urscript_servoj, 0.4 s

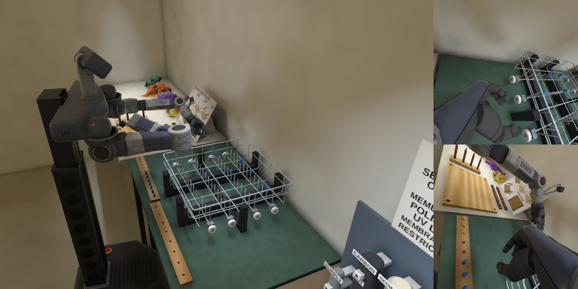R joints 4 95 -93 124 54 -68 71, 263 118 195, 3 6 -100, 52 85 6, 10, tips 15 29 125, 15 65 125, 7 43 74, -10 40 66, -22 40 59. L joints 69 71 -84 76 114 -62 32, 537 252 172, -16 -87 -47, -90 -6 43, 46, tips 14 -16 124, 23 -77 125, 6 -78 125, -10 -40 66, -22 -39 59. Torso joints 575. Base. Camera 264 -1349 986, 21 85 -48, 97 -23 0
servoj([0.0626, 1.6500, -1.6174, 2.1680, 0.9449, -1.1855, 1.2423]) # right
rq_move(228) # right
set_thumb([0.015, 0.029, 0.125]) # right
set_index([0.015, 0.065, 0.125]) # right
set_middle([0.007, 0.043, 0.074]) # right
set_ring([-0.010, 0.040, 0.066]) # right
set_little([-0.022, 0.040, 0.059]) # right
servoj([1.2015, 1.2395, -1.4686, 1.3295, 1.9858, -1.0796, 0.5515]) # left
rq_move(132) # left
set_thumb([0.014, -0.016, 0.124]) # left
set_index([0.023, -0.077, 0.125]) # left
set_middle([0.006, -0.078, 0.125]) # left
set_ring([-0.010, -0.040, 0.066]) # left
set_little([-0.022, -0.039, 0.059]) # left
set_torso([0.575])
set_base([0.000, 0.000, 0.0000])

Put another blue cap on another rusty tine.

servoj([0.0278, 1.4334, -1.9421, 2.0380, 0.6695, -0.7820, 0.9628]) # right
rq_move(227) # right
set_thumb([0.015, 0.028, 0.125]) # right
set_index([0.015, 0.065, 0.126]) # right
set_middle([0.006, 0.043, 0.074]) # right
servoj([1.2016, 1.2418, -1.4693, 1.3306, 1.9873, -1.0792, 0.5530]) # left
set_torso([0.574])
set_base([0.000, 0.000, 0.0001])
